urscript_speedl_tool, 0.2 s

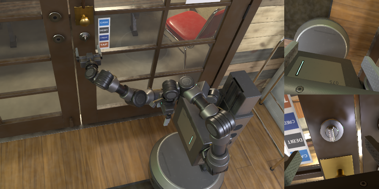R -187 1119 1189, -27 0 96, -96 4 -27, 109. L 243 1215 838, -1 100 -1, -26 0 97, 110. Camera 2104, 9 78 62, 99 -11 0

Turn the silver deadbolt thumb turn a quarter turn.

halt
